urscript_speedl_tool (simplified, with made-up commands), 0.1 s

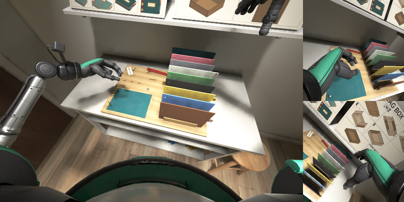R 244 108 315, 0 100 0, 2 0 100, 96, tips 15 -12 123, 21 106 124, 4 106 125, -13 107 122, -28 104 102. L -144 327 348, 83 55 -12, -13 -2 -99, 16, tips 15 -31 125, 24 -62 125, 6 -63 125, -10 -41 66, -21 -39 59. Base. Head 1 52. Camera 526, 0 83 55, 100 0 0

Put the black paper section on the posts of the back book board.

right: speedl(in_tool([-0.081, -0.021, 0.002, 0.00, 0.00, 0.00]), a=5)
right: rq_move(0)
right: set_thumb([0.000, 0.000, 0.000])
right: set_index([0.000, 0.000, 0.000])
right: set_middle([0.000, 0.000, 0.000])
right: set_ring([0.000, 0.000, 0.000])
right: set_little([0.000, 0.000, 0.000])
left: speedl(in_tool([0.038, -0.036, 0.221, -0.05, 0.70, 0.03]), a=5)
left: rq_move(212)
left: set_thumb([0.000, 0.000, 0.000])
left: set_index([0.000, 0.000, 0.000])
left: set_middle([0.000, 0.000, 0.000])
left: set_ring([0.000, 0.000, 0.000])
left: set_little([0.000, 0.000, 0.000])
set_base([0.000, 0.000, 0.00])
set_head([0.00, 0.00])
